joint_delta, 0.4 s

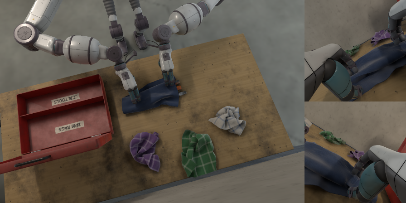R joints 117 47 -92 113 -162 64 -94, 850 -110 833, 43 6 -90, 90 1 44, 39, tips 21 29 153, 30 88 155, 6 88 154. L joints 100 44 -73 118 14 -72 76, 814 80 833, 44 -7 -89, -90 1 -44, 39, tips 22 -29 153, 30 -88 154, 6 -88 155. Torso joints 281. Base. Camera 1272 -104 2020, -29 6 -96, 30 95 -4

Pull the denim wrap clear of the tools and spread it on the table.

R498500500498498498500501t500500500i500500500m500500500 L499498500496498502500489t500492499i500505499m500503499 B500500500
